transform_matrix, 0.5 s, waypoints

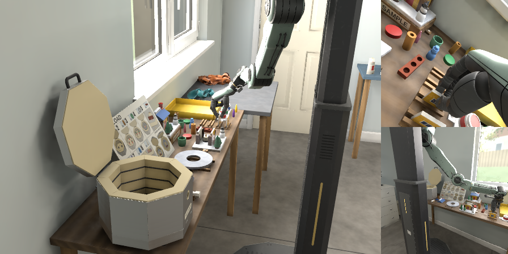R 403 -535 68, 0 0 -100, 100 3 0, 2, tips 19 45 148, 31 66 150, 9 67 149, -13 48 76. Base. Camera -12 1526 846, 25 -89 -38, -96 -27 1
matrix: -0.027 1.000 0.000 0.403 1.000 0.027 0.000 -0.535 0.000 0.000 -1.000 0.068; gripper: 0.002; thumb: 0.019 0.045 0.148; index: 0.031 0.066 0.150; middle: 0.009 0.067 0.149; ring: -0.013 0.048 0.076
base: 0.000 0.000 0.000

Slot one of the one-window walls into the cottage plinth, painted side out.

matrix: 0.121 0.993 0.001 0.405 0.993 -0.121 -0.002 -0.515 -0.002 0.001 -1.000 0.119; gripper: 0.000; thumb: 0.020 0.057 0.144; index: 0.029 0.060 0.148; middle: 0.008 0.062 0.147; ring: -0.013 0.050 0.070
